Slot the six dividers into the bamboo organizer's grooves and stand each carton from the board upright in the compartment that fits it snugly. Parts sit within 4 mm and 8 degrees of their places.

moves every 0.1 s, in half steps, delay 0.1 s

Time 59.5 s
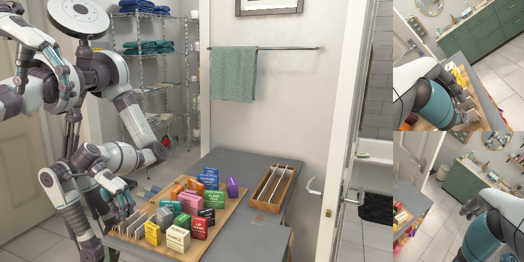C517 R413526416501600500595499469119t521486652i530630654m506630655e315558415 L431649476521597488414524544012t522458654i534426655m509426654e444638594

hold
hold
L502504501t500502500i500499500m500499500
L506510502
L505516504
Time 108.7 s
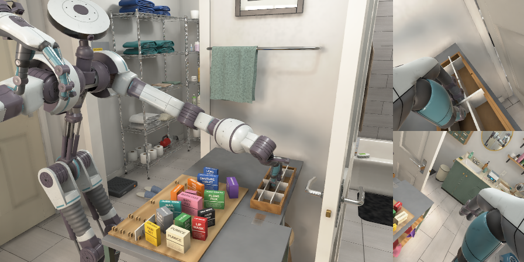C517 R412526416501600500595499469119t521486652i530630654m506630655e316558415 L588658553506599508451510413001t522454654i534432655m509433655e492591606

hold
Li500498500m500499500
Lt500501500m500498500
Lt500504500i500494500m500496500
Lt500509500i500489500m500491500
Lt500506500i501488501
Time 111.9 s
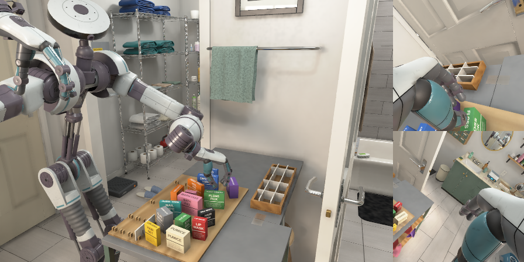C517 R413526416501600500595499469119t521486652i530630654m506630655e315558415 L517638512518598503404518477018t522461653i534422655m509423654e489599618

L408500449501534498500e495504482
L406500449501536498500e496504478
L404502448501536498500e494504476
L404502448499536498500e493504471
L403500446499534498500e493504467
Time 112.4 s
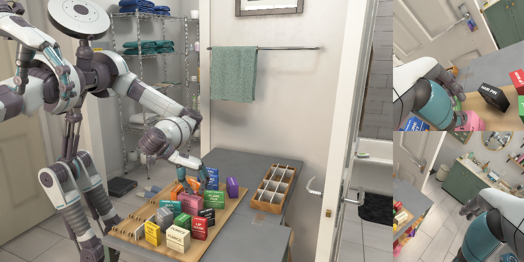C517 R413526416501600500595499469119t521486652i530630654m506630655e315558415 L490638497521598497403522511018t522461653i534422655m509423654e488600612

L399502445498534499500e490506462
L399502445498532499500e489504457
L401502445498530499500e486504453
L401504445498528499500e483506450
L404510448498526499500e479510448
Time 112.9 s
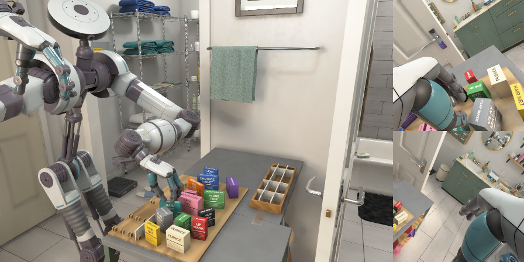C517 R413526416501600500595499469119t521486652i530630654m506630655e316558415 L467638484522597491409523534018t522461653i534422655m509423654e485601600

L413516453498522499500e476512452
L433524465500516500500
L462528479
L484526491
hold
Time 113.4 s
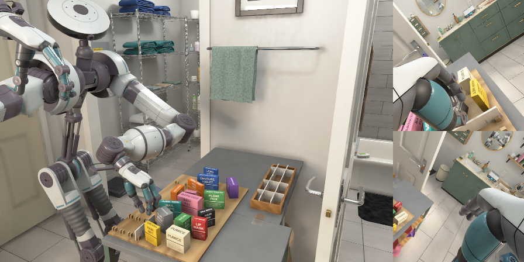C517 R413526416501600500595499469119t521486652i530630654m506630655e315558415 L453644476521597489413524544018t522461653i534422655m509423654e480604592

L500504500
hold
hold
L498506499
L498514501
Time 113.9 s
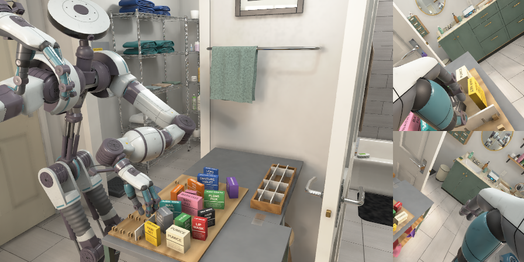C517 R413526416501600500595499469119t521486652i530630654m506630655e315558415 L453645476521597488413524544018t522461653i534422655m509423654e480605592

L498528501
L500538500e496510507
L500548500e494512507
L500548500e493514509
L499538502
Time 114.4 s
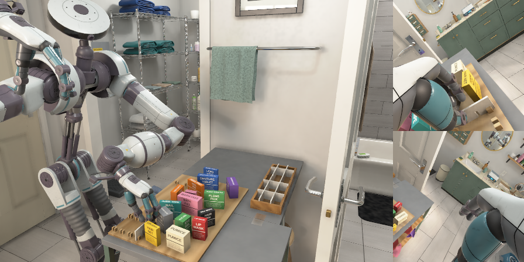C517 R413526416501600500595499469119t521486652i530630654m506630655e315558415 L453656476521597488413524544018t522461653i534422655m509423654e478608593

L500522500
hold
L500504500
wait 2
Lt500496500i500504500m500503500
Lt500495500i500505500m500504500
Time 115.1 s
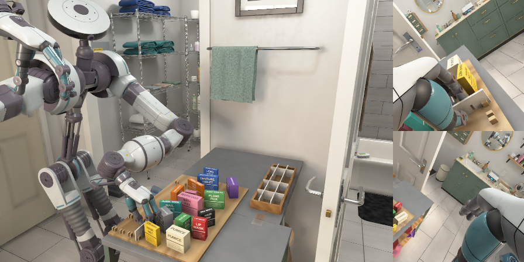C517 R413526416501600500595499469119t521486652i530630654m506630655e315558415 L453658476521597488413524544014t522459653i534425655m509424654e477609594

Lt500495500i500506500m500504500
Lt500495500i500506500m500504500
Lt500495500i500506500m500504501
Lt499495500i500506500m500504501
Lt499500500i499502500m500505500
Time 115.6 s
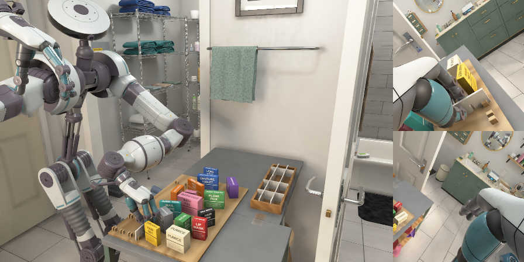C517 R413526416501600500595499469119t521486652i530630654m506630655e315558415 L453658476521597488413524544002t522453654i534432655m509430655e477609594

Lt500498499i499503499m500501499
Lt501493497i499504498m500502498
Lt501488496i499506498m500503498
Lt501486496i499507498m499505498
hold
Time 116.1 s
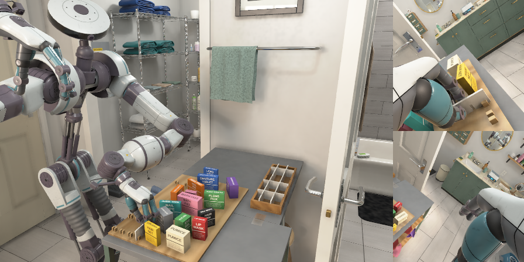C517 R413526416501600500595499469119t521486652i530630654m506630655e315558415 L453658476521597488413524544000t522452653i534433655m509432654e477609594

L500492500
L500476500i498507497m500504498
L500450500e512480495
L501424498e518468488
L504406501e522462487
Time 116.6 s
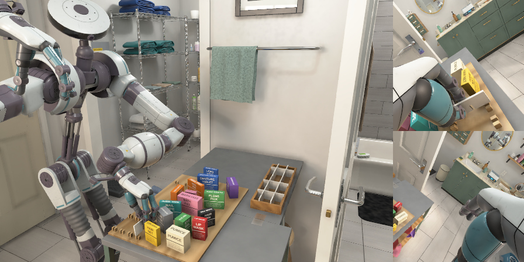C517 R413525416501600500595499469119t521486652i530630654m506630655e315558415 L453648476521597488413524544000t521452653i534434655m509432654e479606593

L510400507500498500500e523462492
L535414522501494502500e526466509
L567444542503486505500e529474537
L592476557502478507500e528488558
L601490563502474507500e523492565
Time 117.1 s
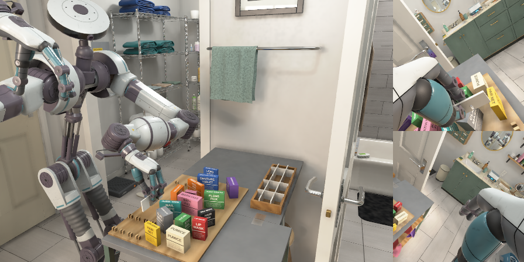C517 R413526416501600500595499469119t521486652i530630654m506630655e315558415 L467631485518598491408520534000t521452653i534434655m509431654e486599599

L601498563504474507500e520496564
L599498561504472507500e514496560
L597500560504470507500e512498555
L595500560502470507500e511496551
L592502559502470509500e508496546
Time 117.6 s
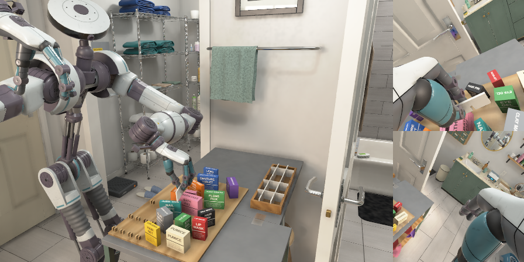C517 R413526416501600500595499469119t521486652i530630654m506630655e315558415 L489631500513599497402513513000t521452653i534434655m509431654e489598614

L590500556502470509500e507496541
L589498554502468509500e504496537
L587500553500470508500e503498534
L583498552500470508500e504496532
L584500555500470508500t503487496e505494528
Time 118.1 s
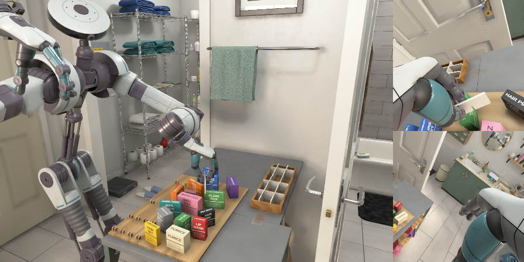C517 R413526416501600500595499469119t521486652i530630654m506630655e315558415 L512631514505600499401504486000t521452653i534434655m509431654e491597624

L583500552500470508500e504494524
L583498552498470508500e504494524
L581498552498470508500e502494521
L581500552498470508500e503494519
L583500552496470507500e504492516
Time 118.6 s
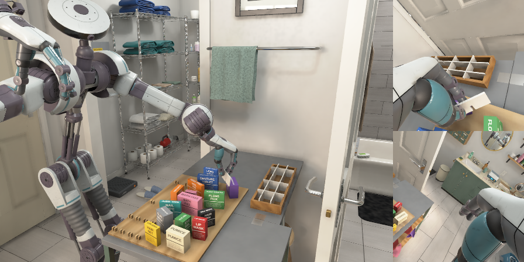C517 R413526416501600500595499469119t521486652i530630654m506630655e315558415 L532631528496600498408496461000t521452653i534434655m509431654e491596630

L584500555496468507500e504492516
L584500555496470507500e504492514
L584498555496470505500e506490510
L586498557496470505500e506488508
L588498558495470505500e507484506
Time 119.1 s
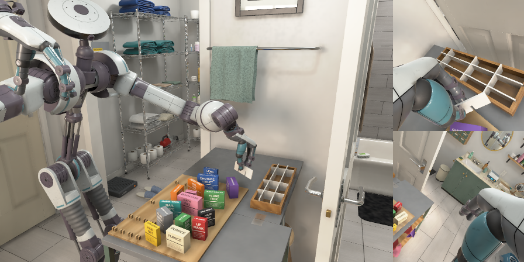C517 R413526416501600500595499469119t521486652i530630654m506630655e316558415 L556630543490599491424487436000t521452653i534434655m509431654e493594633

L591500561494470507500e509482505
L592502563494470507500e510480501
L596502564493470504500e511478497
L598500565493472502500
L598510565493472502500
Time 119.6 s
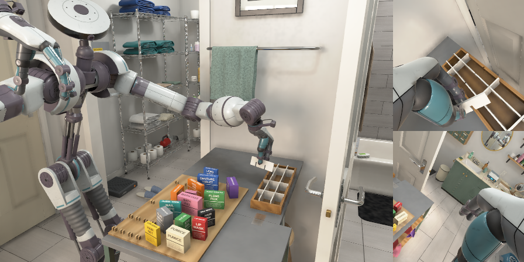C517 R413526416501600500595499469119t521486652i530630654m506630655e315558415 L580631559487598482444478420000t521452653i534434655m509431654e495588633

L594526564495474503500
L582540554496478501500
L563558541496484499500
L541562526499490498500
L518550509
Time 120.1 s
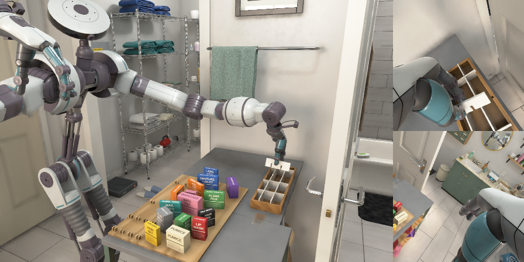C517 R413526416501600500595499469119t521486652i530630654m506630655e315558415 L597643570488596477458474413000t521452653i534434655m509431654e497585626

L506530502
hold
hold
hold
hold
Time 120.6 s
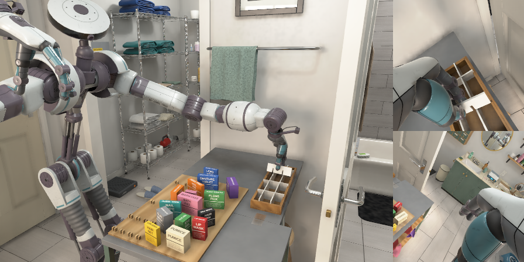C517 R413526416501600500595499469119t521486652i530630654m506630655e315558415 L597646570489597477458475413000t521452653i534434655m509431654e496586625

hold
L500506500496494499500t504487496
L500510500494488498500
L500514500494488498500e500502500
L501514498
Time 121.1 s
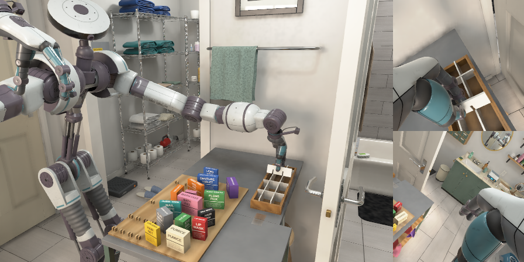C517 R413526416501600500595499469119t521486652i530630654m506630655e315558415 L597648570492596473463472411000t521452653i534433655m509431654e496587625

L500514500
L500518500
L502514499
L502510499
L500506500
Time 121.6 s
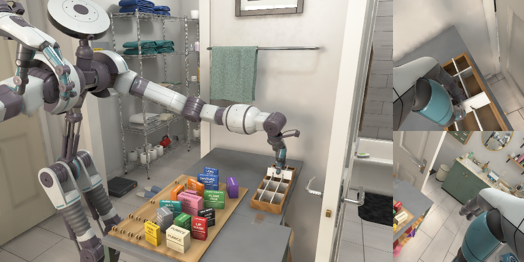C517 R413526416501600500595499469119t521486652i530630654m506630655e315558415 L597651570492596473463472411000t521452653i534434655m509431654e495588624

L498502501499500502500
L499502502
L501502502500500500500
L504502501
L504502501501500498500
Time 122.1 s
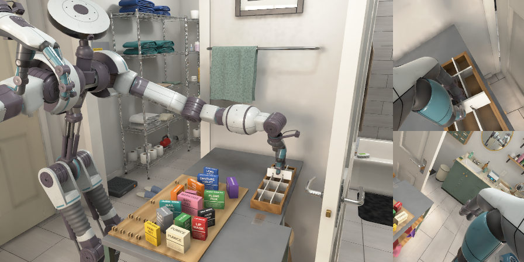C517 R413526416501600500595499469119t521486652i530630654m506630655e315558415 L597652571491596473463472411000t521452653i534434655m509431654e495588624

L502502501502500499500
L500502500509500496500
L499502496517500492500
L496500491522500487500
L494502486527500487500
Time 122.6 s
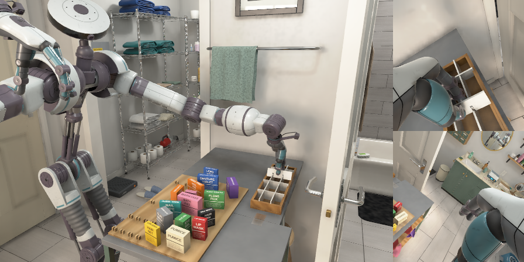C517 R413526416501600500595499469119t521486652i530630654m506630655e315558415 L597652570498599485462485409000t521452653i534433655m509431654e495588622

L492504483529500485500
L494504484529498485500
L496504486524500488500
L498500493514500494500
hold
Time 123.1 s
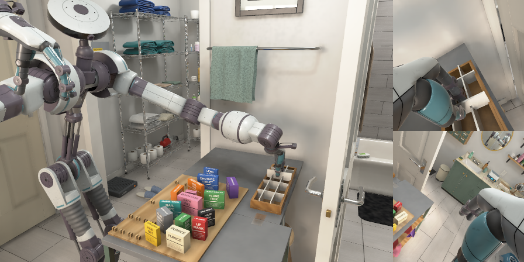C517 R413526416501600500595499469119t521486652i530630654m506630655e315558415 L596652568506600504462506408000t521452653i534433655m509431654e494588615

L500500500
hold
L500504500
L500518500501500498500
L500530500499500496500
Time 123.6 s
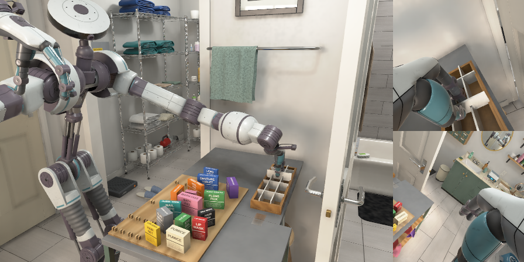C517 R413526416501600500595499469119t521486652i530630654m506630655e315558415 L596653568507600504462506408000t521452653i534433655m509431654e494589614

L500532500
L502522501
L500512500
L500508500
hold
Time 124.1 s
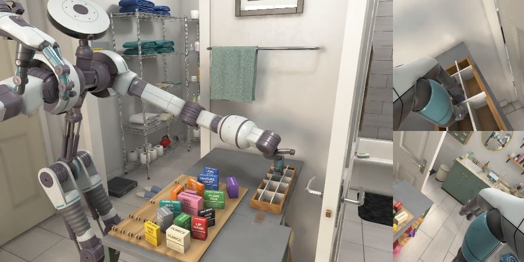C517 R413526416501600500595499469119t521486652i530630654m506630655e315558415 L596658568508600503462506408000t521452653i534433655m509431654e493591614

hold
Lt502493498i499503499m500502499
Lt500499500i500501500m500501500
Lt500501500i500499500m500499500
hold
Lt500501500i500499500m500499500
Li500498500m500498500
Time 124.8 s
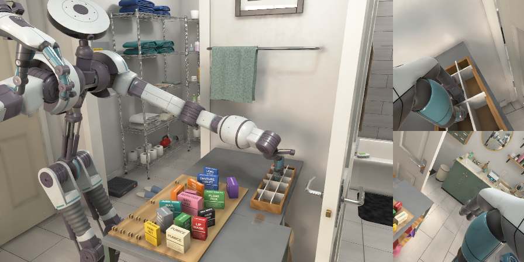C517 R413526416501600500595499469119t521486652i530630654m506630655e315558415 L596658568508600503462506408003t521454654i534432655m509430654e493591614

Lt501505500i500493500m500494500
Lt501509499i501487500m500489500
Lt500510499i501483499m499485500
Lt500510500i500482499m499483500
Li499486499m499486500
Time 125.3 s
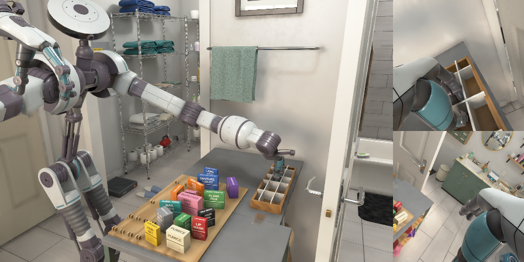C517 R413526416501600500595499469119t521486652i530630654m506630655e315558415 L596659567508600503462506408033t521466653i534412653m509413654e493591613

Lm499490500
Li499500500
L499498504i500506501m499497501
L499490504i500507501m500499501e506492508
L499476502i501505501m500501501
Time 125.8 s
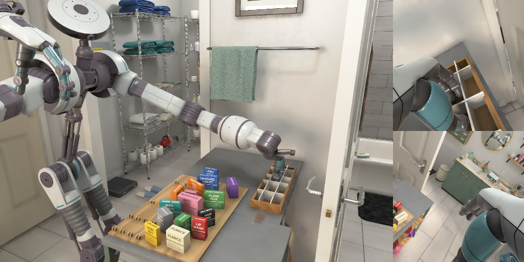C517 R413526416501600500595499469119t521486652i530630654m506630655e315558415 L596658568508600503462506408038t521469653i533413654m509407654e493591614

L499452502i501504501m500502501
L498428499i500502500m500504500
L485418487499506502500m500506500
L458426465499520502500m500505500
L434448446501534502500i500499500e501506554
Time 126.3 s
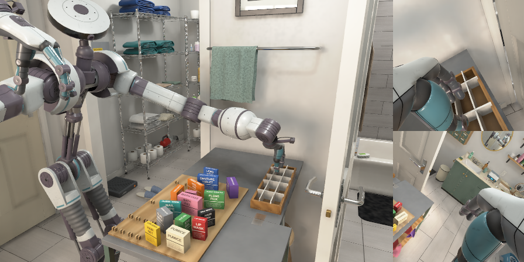C517 R413526416501600500595499469119t521486652i530630654m506630655e315558415 L591640563509600502454506411033t521469653i533416654m509414655e495587621

L417470433501546502500e497514555
L412488430501554504500e494516552
L410498427499558504500e490518549
L410500427499562504500e492514545
L410502427499564504500e493512542
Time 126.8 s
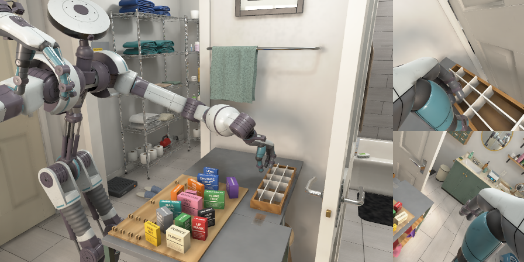C517 R413526416501600500595499469119t521486652i530630654m506630655e315558415 L569637545508600499418507444033t521469653i534415654m509415655e494591634

L414504430501566504500e494508538
L415504431500568506500e495504534
L419502434500568506500e495500532
L421502434499568504500e498498529
L420504436499568504500e499498527
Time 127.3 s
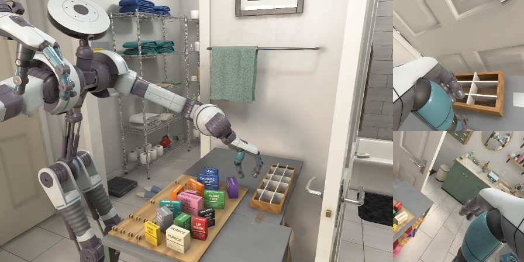C517 R413526416501600500595499469119t521486652i530630654m506630655e315558415 L550637530505600497400505493033t521469653i534415654m509415655e493591642

L422504437499568504500e500496521
L424500437499568504500e500492515
L426502438499566504500e502492509
L426502438499566504500e503490503
L426502438499568504500e505490497
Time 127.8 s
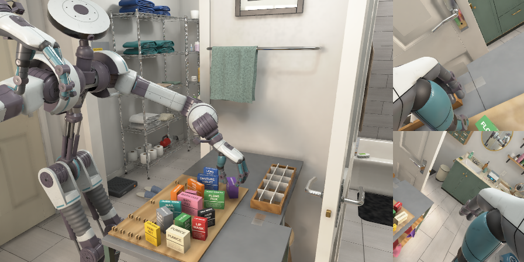C517 R413526416501600500595499469119t521486652i530630654m506630655e315558415 L528637512502600497416503554033t521469653i534415654m509415655e493589644

L426500438499568502500e507486490
L425502440499568502500e509484482
L426502438499568502500
L425502435501568502500
L421500432501568502500
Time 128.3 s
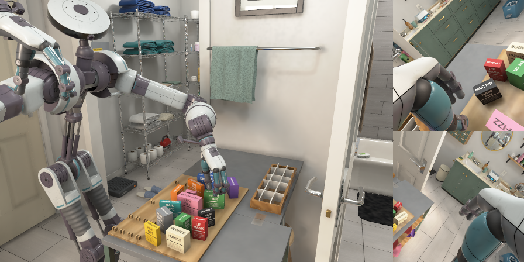C517 R413526416501600500595499469119t521486652i530630654m506630655e315558415 L509637497500600498461502592033t521469653i534415654m509415655e496585638

L421500432499568502500
L417502431499566504500
L414500428499566502500e506486421
L413498426499566502500
L413500426500566500500
